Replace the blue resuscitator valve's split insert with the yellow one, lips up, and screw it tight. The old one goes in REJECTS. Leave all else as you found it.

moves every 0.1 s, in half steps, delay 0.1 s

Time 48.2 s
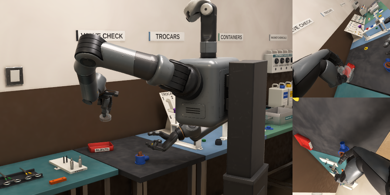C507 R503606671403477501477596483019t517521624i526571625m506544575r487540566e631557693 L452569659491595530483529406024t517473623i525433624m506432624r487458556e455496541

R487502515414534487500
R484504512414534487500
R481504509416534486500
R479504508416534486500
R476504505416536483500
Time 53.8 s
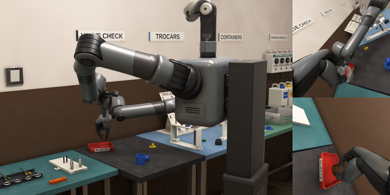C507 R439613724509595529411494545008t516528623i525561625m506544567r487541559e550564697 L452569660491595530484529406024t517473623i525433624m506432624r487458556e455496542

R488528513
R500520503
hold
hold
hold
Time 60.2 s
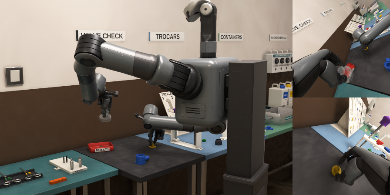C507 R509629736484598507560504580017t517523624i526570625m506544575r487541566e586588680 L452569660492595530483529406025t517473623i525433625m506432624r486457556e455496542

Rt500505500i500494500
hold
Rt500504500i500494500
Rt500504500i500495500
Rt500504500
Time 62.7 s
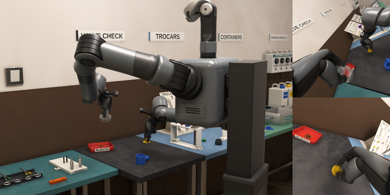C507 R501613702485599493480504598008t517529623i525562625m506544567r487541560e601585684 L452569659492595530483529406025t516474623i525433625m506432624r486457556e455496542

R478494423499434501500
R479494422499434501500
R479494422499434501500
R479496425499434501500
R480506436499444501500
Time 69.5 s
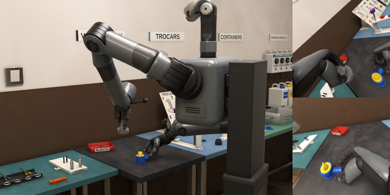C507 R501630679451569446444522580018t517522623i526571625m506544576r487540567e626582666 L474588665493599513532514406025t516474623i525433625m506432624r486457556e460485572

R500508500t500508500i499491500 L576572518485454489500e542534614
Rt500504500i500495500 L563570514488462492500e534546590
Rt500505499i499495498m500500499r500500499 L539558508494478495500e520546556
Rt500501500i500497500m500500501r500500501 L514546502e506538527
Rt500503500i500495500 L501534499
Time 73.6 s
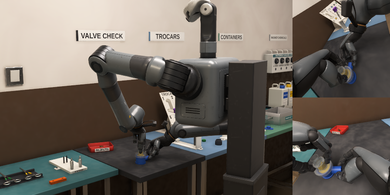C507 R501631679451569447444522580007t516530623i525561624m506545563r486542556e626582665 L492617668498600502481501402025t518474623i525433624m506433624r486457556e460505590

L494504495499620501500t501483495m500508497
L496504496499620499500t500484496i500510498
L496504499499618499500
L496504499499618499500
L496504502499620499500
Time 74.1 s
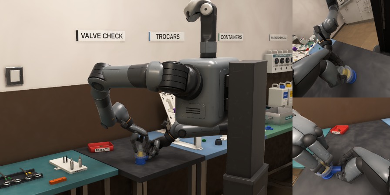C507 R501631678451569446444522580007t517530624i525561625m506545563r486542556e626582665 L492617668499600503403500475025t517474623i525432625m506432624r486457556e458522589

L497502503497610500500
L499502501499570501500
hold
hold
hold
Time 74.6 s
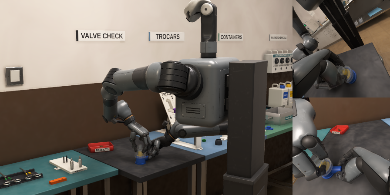C507 R501631678451569446444522580007t517530624i525561625m506545563r486542556e626582665 L491617668501600502407500538025t517474623i525433625m506432624r486457556e469528605

hold
Li500508497
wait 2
Lt501492498i500504499m500504499
Lt500501500i500500501m500501500
Li500499501m500499500
Lt500501500i500499500m500498500
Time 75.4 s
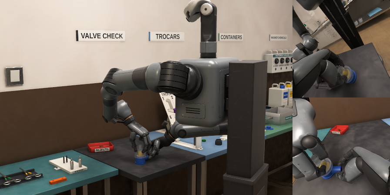C507 R501631678451569446444522580007t517530624i525561625m506545563r486542556e626582665 L491617668501600502407500538028t516476623i525432625m506431624r486457556e469528605

Lt500501500i500499500
hold
L500500500499474499500t500503500i500497500m500498500
L503500500499426499500m500497500
L503500497499394499500e441468422
L500498497499384499500
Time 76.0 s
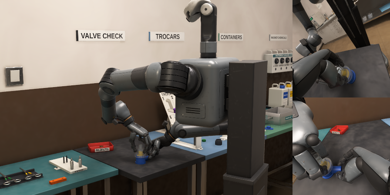C507 R501632679451569446444522580006t517530624i525561625m506545563r486542556e626582665 L492618668501600501401500513034t516478623i526429625m506428624r486457556e465527600

L500496500500382500500m500501500
L501496501501382499500
L503496503501382499500
L504496504500382500500m500501500
L504496504501382499500
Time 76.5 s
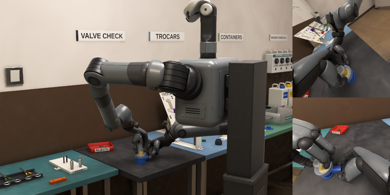C507 R501631679451569447444522580006t516530623i525561625m506545563r486542556e626582665 L492618668500600500444500417035t516479623i526428625m506427624r486457556e455515584

L502498504501382499500r500501504
L499500501500382500500t501498500i500501500r500503510
L497500497499382501500t501493499i500504499m500503499r500502508e538500556
L500502492497410503500t500496500i500505500m500504500r500501506
L500502492497456503500t500502500
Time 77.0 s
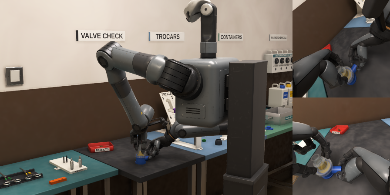C507 R501632679451569446444522580006t516530623i525561625m506545563r486542556e626582665 L492617669501600501550500414032t517478623i526429624m506429624r487460564e466502599

Li500498501m500503501
Lt501496500i500502500m500501500
Lt502483497i499507498m500505498r500500498
L501500499500500500500t502474493i499513496m500509496r500500497
Lt502481495i499510497m500507497
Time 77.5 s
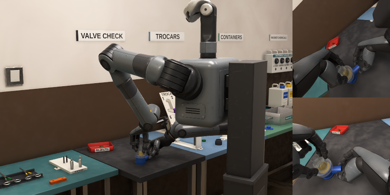C507 R501631679451569446444522580006t516530623i525561625m506545563r486542556e626582665 L492617668500600500566500425027t517475623i526431625m506433624r487460566e467504601

L500500500i499512497m500508497r500500497
L499500501500526500500r500500497
L499500504500574500500m500508498e474494463
L497502503500608500500t502481495r500500497
L499504499500618500500t502478493i499514496m500509497
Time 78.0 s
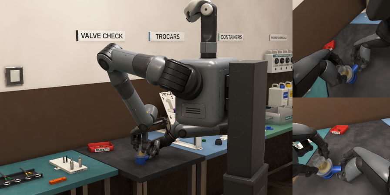C507 R501631679451569446444522580006t516530623i525561625m506545563r486542556e626582665 L492617668500600500545500411025t517474623i526431625m506434623r487460561e465503597

L500504494500618500500t502475492i499515496m500510496r500499497
L500506494500618500500
Rt505518494i499483493 L498506496500620500500t503476492r500499498
L500506497499618499500t503477493i499514497r500499499e498566509
L501506499499618499500t503478494i499513497m500509497r500499499
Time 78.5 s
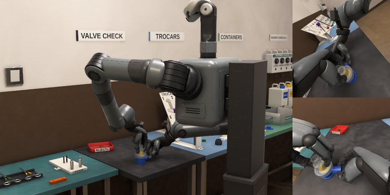C507 R501631678451569447444522580006t516530623i525561625m506545563r486542556e626582665 L492617668499600501440500420024t516473623i525432625m506434624r487459558e456514585

L501506499499618499500t503479494r500499499
L500504500499620499500t503481494i499512496m500508497
L499504501497618500500t503482495i499511497m500507498
L499504501499592501500t501491498i500505499m500504499
L499502501499546501500t499500500i500500501m500501500
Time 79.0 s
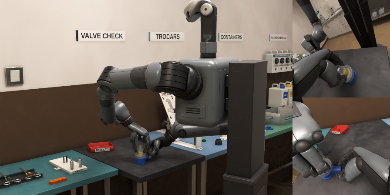C507 R501631678451569446444522580006t517530623i525561624m506545563r486542556e626582665 L492618669500600501402500519024t516474623i525432625m506434624r486457556e467527602

Lt499501500i500499500m500499500
Lt500501500i500499500m500498500
L499504499t500502500i500498500m500498500
Li500498500m500498500
Lt500502500
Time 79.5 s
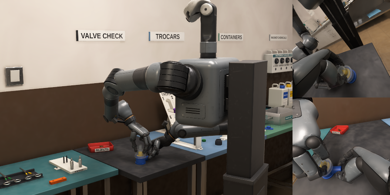C507 R501631678451569447444522580006t517530623i525561624m506545563r486542556e626582665 L492618669500600500408500538029t516476623i526429625m506431624r486457556e471528607

Lt500501500
L500500500500474500500t500502500i500498500m500498500
L501500499500426500500t500502500
L501498496501394499500m500498500r500501504e435464420
L501496496501384499500t501501500r500502506
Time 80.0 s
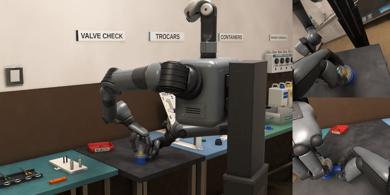C507 R501632679451569446444522580006t517530623i525561624m506545563r486542556e626582665 L492619669499600500401499513034t516478623i526427625m506429624r486457556e466527601

L500496497501380499500m500499500r500502508
L501498499503380500500i500501499
L500498500501382499500r500500504
L501496501501384499500
L503496503501382499500r500500502
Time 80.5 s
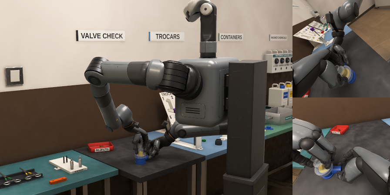C507 R501631679451569447444522580006t517530623i525561624m506545563r486542556e626582665 L492618668500600500445500417035t517479623i526427624m506427624r487460565e456515585

L502498504501380499500
L499500501500382500500t500498500
L497500497499382501500t501491499i500503500m500504499r500500499
L500502492497408503500t500496500m500505500r500501500e542496555
L502502491499456504500t500502500i500504500r500500501
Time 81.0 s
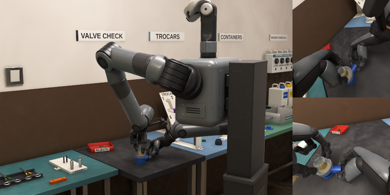C507 R501631679451569447444522580006t517530623i525561624m506545563r486542556e626582665 L492617669502600501551500414033t517477623i526428624m506428624r487460567e466502599

Li500499501m500504501r500500501
Lt501495499i500501500m500501499
Lt501482496i500506498m500506497r500500497
Lt502473492i499512496m500510495
Lt502482495i499509498m500508497r500500497
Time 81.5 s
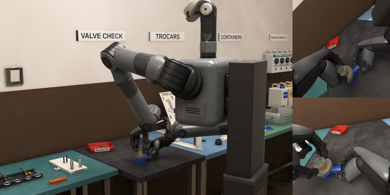C507 R501631679451569447444522580006t517530623i525561624m506545563r486542556e626582665 L492618668500600501566501425027t517474623i526430624m506432624r487460567e469502603

Lr500500497
Li499509498r500500497
Lt502484496r500500497
Lr500500497
hold
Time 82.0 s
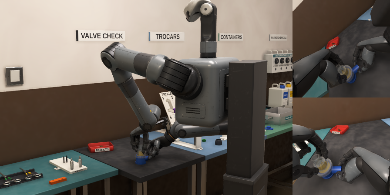C507 R501631679451569447444522580006t517530623i525561624m506545563r486542556e626582665 L492618668500600501566501425025t517473623i526430624m506433623r487460561e469502603

Lr500499497
L499500501500522500500
L499500504500564500500e476496467
L499502501500594500500t503482495i499510498m500508498r500499499
L500502497500602500500t503479493i499512497m500509497
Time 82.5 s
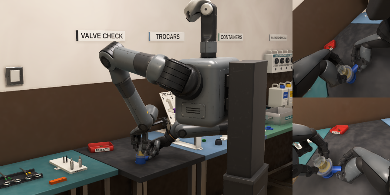C507 R501632679451569447444522580006t517530623i525561624m506545563r486542556e626582665 L492617668500600501548501412025t517473623i526430624m506433623r487459558e467502599

L500504497500604500500t503476492i499513497m500511496r500499499
L500504497500606500500t503475492i499514497r500499499
L500506497499606499500
L500506497499604499500i499514496
L501506499499602499500
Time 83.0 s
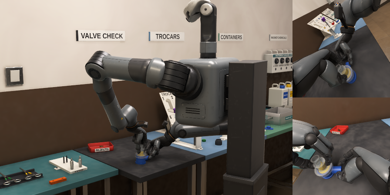C507 R501631679451569447444522580006t516530623i525561624m506545563r486542556e626582665 L492618668499600501453500412024t517472623i526430625m506434623r486457556e456512585

L503506500499602499500t502477492i499513496
L504506501499604499500
L504506501499606499500
L504504501500604500500
L504504501500604500500
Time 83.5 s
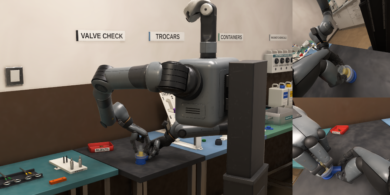C507 R501631678451569446444522580006t517530623i525561624m506545563r486542556e626582665 L492618669500600501401500489024t517472623i526430624m506434623r486457556e462525596

L503504500497604500500t503476492
L501504501499604501500
L501504501499580501500t501487497i499507499m500505499
L500504500499538501500t500501500i500501500m500501500
Li500499500m500499500
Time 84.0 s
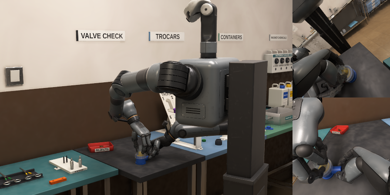C507 R501631678451569446443522580006t517530623i525561624m506545563r486542556e626582665 L492618669500600501430500572024t517472623i526430624m506433624r486457556e479531613

L499504499500502500500t500501500i500498500m500498500
hold
hold
L501502501500476500500t500502500i500498500m500498500
L503500500500436500500i500500499m500497500
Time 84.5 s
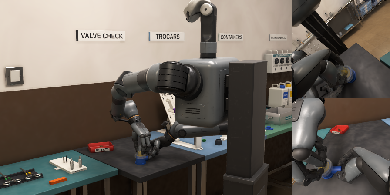C507 R501631678451569446444522580006t517530623i525561624m506545563r486542556e626582665 L492619669500600500434500575029t516475623i526428624m506431624r486457556e480532614

L500500497500408500500t500502500i500501500m500498500
L498498496501398499500e426474430
L500498497501396499500r500500501
L501496499501396499500t500502500r500501504
L501496499501396499500i500499500m500499500r500501505
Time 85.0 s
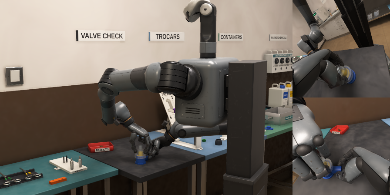C507 R501631679451569447444522580006t517530623i525561624m506545563r486542556e626582666 L492619668499600500400499504032t516477623i526428624m506429624r486457556e464527599

L501496499501396499500r500501505
L500498500503396500500r500501505
L500498500503396500500r500501505
L503496503501398499500m500499500r500501504
L504496504501398499500
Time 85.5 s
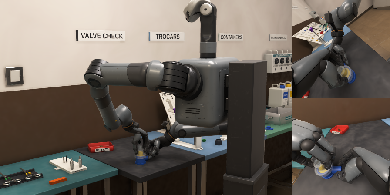C507 R501631678451569447444522580006t517530623i525561624m506545563r486542556e626582665 L492618668500600500442500419035t516479623i526428624m506428624r487459564e455516584

L503498503501396499500e544430562
L499500501500396500500
L497500500499398501500t501498500e542482557
L499500499500396503500t501491499i500503500m500504500r500500499e528516544
L501502493499420501500t500496500i500504500r500500501
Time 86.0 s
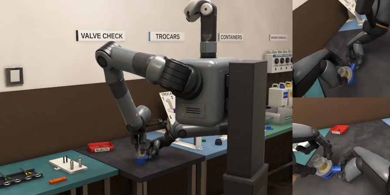C507 R501631679451569446444522580006t517530623i525561624m506545563r486542556e626582665 L492618669502600501535500406035t516479623i526428624m506427624r487460566e465502597

L503502494497462503500t500502500m500504500
Li500499500m500504500r500500501
L500500500t501497500i500501500m500501500
Lt501484497i500506499m500505498r500500497
Lt502474493i499512497m500509496
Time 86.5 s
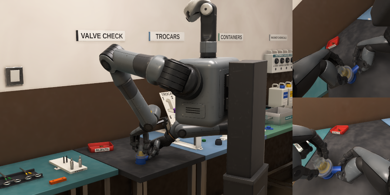C507 R501631679451569446444522580006t517530623i525561624m506545563r486542556e626582665 L492618668500600500566500425031t517478623i526429624m506432624r487460567e468504602

Lt502481495i499510498m500508497r500500497
Li499511497m500509497r500500497
L500500503501524499500r500500497
L499500504501564499500r500500497e477494469
L497502500500592500500t502481494i499511497r500500497
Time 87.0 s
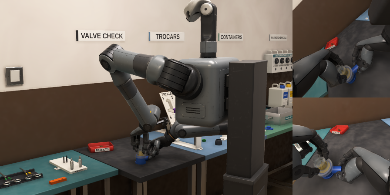C507 R501632679451569446444522580006t517530623i525561624m506545563r486542556e626582665 L492618668500600500561500420025t517473623i526431624m506433623r487460562e467504601

L500502497500602500500t502478493i499513497m500509497
L500502497500604500500t503475492i499514497m500511497r500499497
L500504497500604500500t503474491i499515496m500511496
L498504496500604500500r500499498
L498506496499604499500t503475492i499514496r500499498
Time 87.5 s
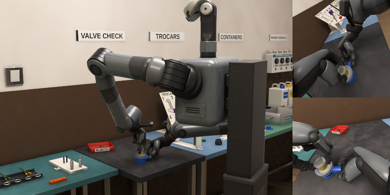C507 R501631679451569447444522580006t516530623i525561624m506545563r486542556e626582665 L492618669499600501472500404024t517473623i526431625m506434624r487459558e457509587

L499506499499602499500t503477492i499513496m500510496r500499499
L501504501499604499500t502478493r500499499
L504504501499604499500i499512497m500509497
L504504501499604499500t502479493
L503504503500604500500
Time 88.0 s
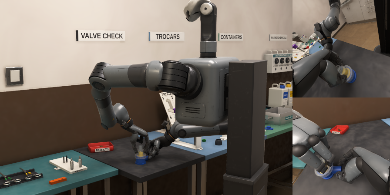C507 R501631678451569446444522580006t517530623i525561624m506545563r486542556e626582665 L492618668500600501405500470024t517473623i526431624m506434624r486457556e460522592

L503504503500604500500
L503502503499602501500
L501502501499604501500
L500502503499580501500t501489498i500506499m500504499
L500502503499538501500t501500500i500501500m500501500
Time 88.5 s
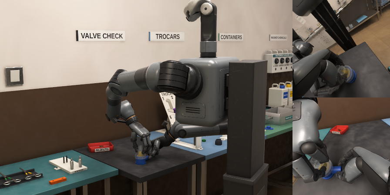C507 R501631678451569446444522580006t517530623i525561624m506545563r486542556e626582665 L492619669501600501422500563024t517473623i526431624m506433624r486457556e477530611

Lt500501500i500499500m500499500
Lt500501500i500498500m500498500
Ri499484494 Lt500501500i500498500m500498500
hold
L503502500500474500500t500506500i500495500m500494500r500501502
